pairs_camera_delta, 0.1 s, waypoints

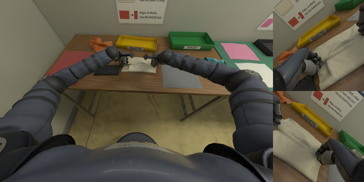R 123 -193 693, -9 40 91, 0 -91 40, 0, tips 15 53 119, 19 58 125, 3 55 124, -13 51 121, -27 53 110. L -83 -205 700, 10 44 89, -12 89 -43, 0, tips 17 -48 120, 25 -57 126, 4 -53 124, -12 -50 122, -28 -52 109. Base. Head 3 58. Camera 1353, 0 -53 -85

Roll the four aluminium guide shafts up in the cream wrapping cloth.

R: position x=+0 y=+2 z=+1 rotation rx=-0.8 ry=+0.0 rz=+0.0 thumb thumb_x=+4 thumb_y=+15 thumb_z=-8 index index_x=+1 index_y=-17 index_z=-7 middle middle_x=+1 middle_y=-6 middle_z=-3 ring ring_x=+0 ring_y=+1 ring_z=+0 little little_x=+0 little_y=+0 little_z=+0 | L: position x=+0 y=+1 z=+0 thumb thumb_x=+1 thumb_y=-19 thumb_z=-10 index index_x=-5 index_y=+19 index_z=-8 middle middle_x=+1 middle_y=+6 middle_z=-3 ring ring_x=+0 ring_y=+0 ring_z=+0 | base forward=+0 left=+0 turn_left=+0.0 | head pan=+0.3 tilt=-0.4
